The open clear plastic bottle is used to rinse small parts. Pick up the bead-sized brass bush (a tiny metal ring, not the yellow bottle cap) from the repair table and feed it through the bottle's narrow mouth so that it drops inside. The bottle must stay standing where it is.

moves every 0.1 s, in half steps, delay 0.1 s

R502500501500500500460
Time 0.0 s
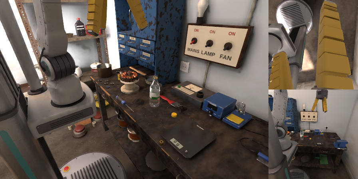C529 R489508343500600500555500416101e438462383

R507512504500504500460
R513530509500512500460
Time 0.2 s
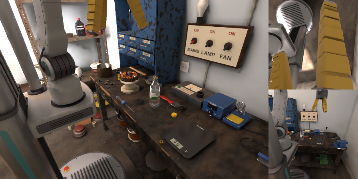C529 R489508343500600500554500416101e438462383

R522554517500514500500
R531578523500512500500
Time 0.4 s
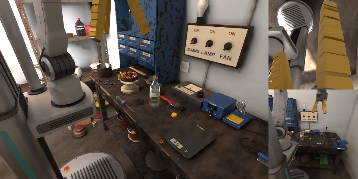C529 R491514345500600500549500413099e439462384

R536592526500510500460
R539596528500510500460
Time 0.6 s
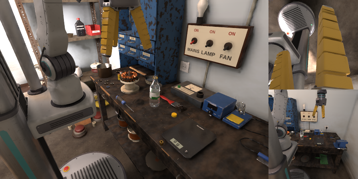C529 R495525348500600500545500411085e440462384

R539596528498510499460
R539596528498510499460
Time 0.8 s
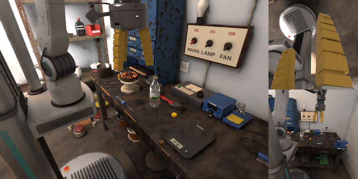C529 R499536351500600500542500409068e443463384

R538596530500510500460
R539598528500510500462
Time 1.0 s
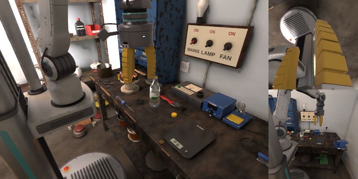C529 R504547354499600500538501407051e448465383

R537598527498510499500
R537596527498512499500
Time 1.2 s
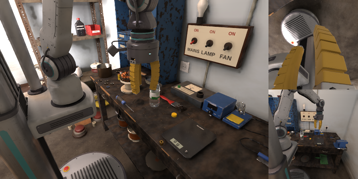C529 R508558357499600500534500406034e454467382

R537596527498512499500
R537598527498512499500
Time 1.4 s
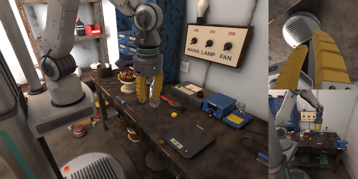C529 R512569360500600500530500404023e461471381

R537598527500512500500
R537596527500512500500
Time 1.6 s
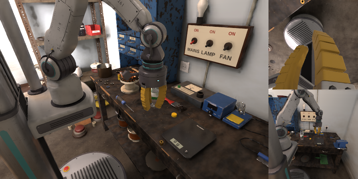C529 R515577363499600500526500403023e465473380

R536598526499514497500
R534598525499514497500
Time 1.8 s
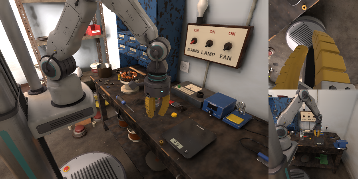C529 R520591366500600500520500402023e476482380

R532598524500514500500
R531600523500516500500
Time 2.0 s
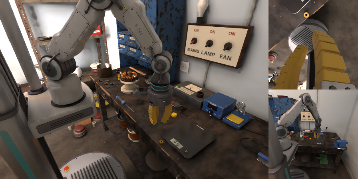C529 R523599368499600500516500401023e480485380

R524592518499514497500
R516580513499512497500
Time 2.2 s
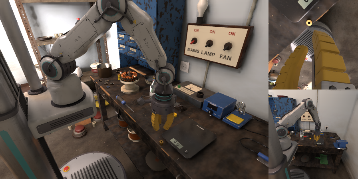C529 R526610371499600500510500400023e487494380

R510562507
R505542503
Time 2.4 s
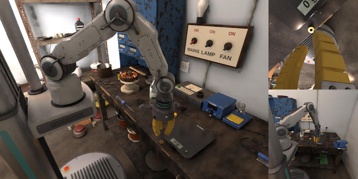C529 R528620372500600500506500400023e493503380

R502522501
R502508501
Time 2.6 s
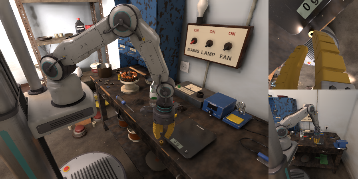C529 R528623372500600500506500400023e494504380

hold
hold
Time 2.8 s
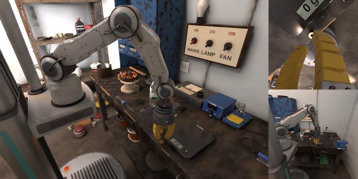C529 R528623372500600500506500400023e495505380

hold
R499512502
R499526502
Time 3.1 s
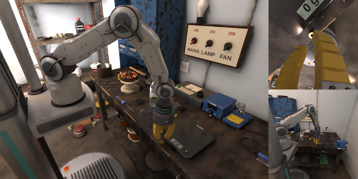C529 R528623372500600500506500400023e495505380

R501534503
R501536503
